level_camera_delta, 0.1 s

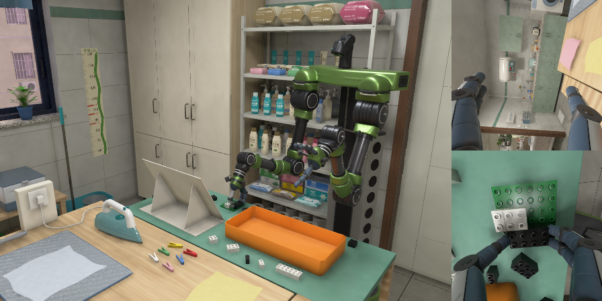R 57 812 1739, 0 100 1, 64 0 77, 57, tips 0 -34 144, 12 40 146, -12 40 146. L 261 434 1248, -72 0 -69, 0 100 0, 126, tips 0 75 145, 12 -74 147, -12 -74 147. Base. Camera 840, 0 29 96, 100 0 0

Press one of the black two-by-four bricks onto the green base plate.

R501504500499500500486t500532489i500471494m500470494 L499500500i500500500m500500500 B500500500
